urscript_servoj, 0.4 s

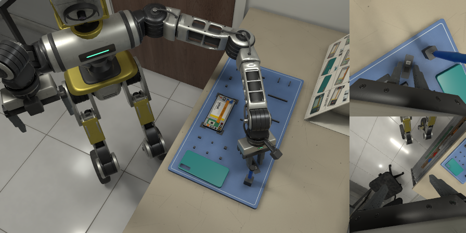R joints 155 36 -120 94 -41 101 -131, 359 -183 381, 0 0 -100, 0 100 0, 110. L joints 77 53 -82 76 -101 75 18, 556 356 30, 21 -2 -98, -8 -100 0, 29. Torso joints 343. Base. Camera 910 -45 1059, -52 19 -83, 40 92 -4
servoj([2.7065, 0.6342, -2.1014, 1.6475, -0.7077, 1.7658, -2.2906]) # right
rq_move(0) # right
servoj([1.3444, 0.9294, -1.4250, 1.3179, -1.7556, 1.3036, 0.3095]) # left
rq_move(188) # left
set_torso([0.343])
set_base([0.000, 0.000, 0.0000])

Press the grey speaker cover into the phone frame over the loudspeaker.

servoj([1.3371, 0.9277, -1.4266, 1.3144, -1.7578, 1.2953, 0.3087]) # left
